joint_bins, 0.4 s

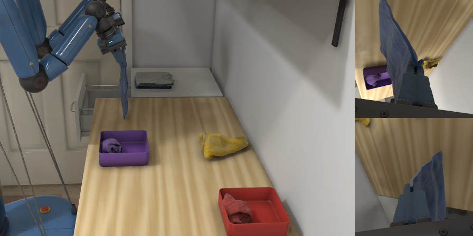R joints -33 10 126 -9 -111 -63, 464 -5 1046, 42 10 -90, -91 1 -42, 3. L joints 14 2 135 33 -111 -85, 466 193 1068, 45 -41 -79, 89 9 45, 2. Torso joints 736. Base. Camera 453 -1630 1590, 13 89 -43, 99 -12 3

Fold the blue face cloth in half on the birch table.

115 134 132 101 114 128 0 133 132 124 136 119 109 1 128 128 128 128
